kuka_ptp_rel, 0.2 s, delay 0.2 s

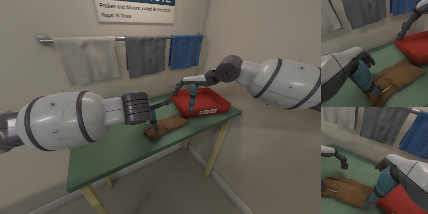R joints 112 73 -68 114 80 -51 33, 752 -294 128, 9 30 -95, 96 24 17, 119, tips 22 -14 152, 30 128 154, 5 130 155. L joints 121 27 -88 120 37 -82 107, 715 -121 64, 18 -32 -93, -98 -11 -15, 85, tips 21 -5 153, 30 -110 154, 6 -111 154. Torso joints 269. Base. Head -17 33. Camera 266 -26 437, 80 -25 -54, -29 -96 0

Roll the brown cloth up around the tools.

R: PTP_REL {A1 -0.23, A2 -1.59, A3 -0.92, A4 -1.22, A5 -0.50, A6 2.57, A7 3.14}
L: PTP_REL {A1 -0.06, A2 0.03, A3 -0.03, A4 -0.02, A5 -0.05, A6 0.07, A7 0.00}
L: GRIP(85.6)
